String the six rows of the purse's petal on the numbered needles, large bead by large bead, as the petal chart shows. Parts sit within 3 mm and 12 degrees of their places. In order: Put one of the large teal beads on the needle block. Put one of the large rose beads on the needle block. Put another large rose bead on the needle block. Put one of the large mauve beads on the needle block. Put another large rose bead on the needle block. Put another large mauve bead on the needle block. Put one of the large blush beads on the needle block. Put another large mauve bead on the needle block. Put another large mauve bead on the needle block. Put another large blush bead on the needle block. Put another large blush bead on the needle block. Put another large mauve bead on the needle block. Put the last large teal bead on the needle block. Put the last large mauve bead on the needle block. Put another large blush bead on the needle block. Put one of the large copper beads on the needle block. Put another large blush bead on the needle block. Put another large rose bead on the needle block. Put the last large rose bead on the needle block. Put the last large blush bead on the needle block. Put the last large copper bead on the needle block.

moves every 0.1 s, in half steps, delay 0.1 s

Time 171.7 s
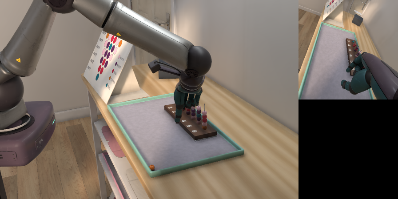C523 R514618497483599502508499600013t515527625i515567625m506544574r490540566l479539559e450521465

R430546436500456482500
R428552434502458484500
R426558432504460484500
R426564432504462486500
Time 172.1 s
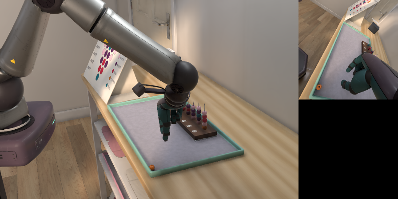C523 R503627486494600499482500598013t515527625i515567625m506544574r490540566l479539559e447520459

R441558445502474490500
R461548465500484494500
R480528482
hold
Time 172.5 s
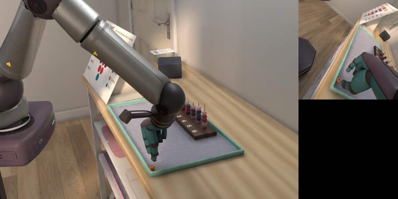C523 R494636477500600500467500595013t515527625i515567625m506544574r490540566l479539559e445522453

R496502498500500500500
hold
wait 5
R498502502
R500508502
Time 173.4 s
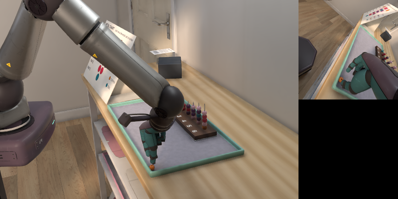C523 R494637476500600500467500594013t515527625i515567625m506544574r490540566l479539559e445522452

R500512500
R500514500
R498512500
R498512500
